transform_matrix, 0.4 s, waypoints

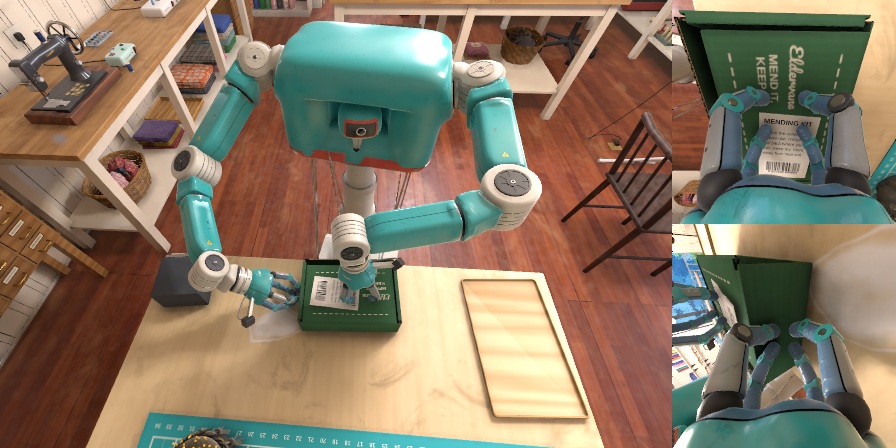R 508 -69 954, -18 76 -62, -59 -59 -56, 18, tips 0 -16 123, 17 0 123, 0 16 123, -16 0 123. L 470 92 995, 0 14 -99, 53 84 12, 46, tips 0 30 123, 29 0 123, 0 -30 123, -31 0 124. Base. Camera 775 121 1683, -56 -16 -81, -24 97 -2
right matrix: 0.791 -0.586 -0.176 0.508 -0.265 -0.588 0.764 -0.069 -0.552 -0.558 -0.620 0.954; gripper: 0.018; thumb: 0.000 -0.016 0.123; index: 0.017 0.000 0.123; middle: 0.000 0.016 0.123; ring: -0.016 0.000 0.123
left matrix: -0.850 0.526 0.004 0.470 0.521 0.841 0.144 0.092 0.072 0.125 -0.990 0.995; gripper: 0.046; thumb: 0.000 0.030 0.123; index: 0.029 0.000 0.123; middle: 0.000 -0.030 0.123; ring: -0.031 0.000 0.124
base: 0.000 0.000 0.000

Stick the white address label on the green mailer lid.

right matrix: 0.789 -0.588 -0.180 0.509 -0.263 -0.587 0.766 -0.069 -0.556 -0.557 -0.617 0.954; gripper: 0.019; thumb: 0.000 -0.018 0.124; index: 0.016 0.000 0.123; ring: -0.015 0.000 0.123
left matrix: -0.850 0.527 0.002 0.473 0.521 0.839 0.154 0.078 0.079 0.132 -0.988 0.988; gripper: 0.053; index: 0.030 0.000 0.123; middle: 0.000 -0.037 0.126; ring: -0.033 0.000 0.125
